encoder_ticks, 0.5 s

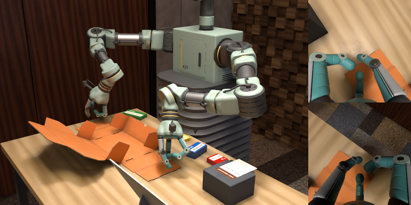R joints 96 39 -118 121 -157 109 48, 490 -271 47, 35 -40 -85, -94 -15 -31, 10, tips 0 0 147, 17 9 108, -16 10 109. L joints 77 50 -91 121 94 -126 -69, 490 317 46, 34 40 -85, 94 -14 31, 10, tips 0 0 147, 16 -9 108, -17 -10 109. Torso joints 297. Base. Camera 1166 1147 657, -56 -76 -34, -80 60 -1
3145,2492,710,3423,267,3286,2589,10,0,0,147,17,9,108,-16,10,109,2922,2616,1009,3428,3116,613,1262,10,0,0,147,16,-9,108,-17,-10,109,297,0,0,2048

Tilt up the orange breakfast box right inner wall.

3106,2482,703,3401,241,3267,2609,10,0,0,147,17,9,108,-16,9,109,2882,2607,1006,3414,3063,637,1256,10,0,0,147,16,-9,108,-17,-10,109,297,0,0,2048
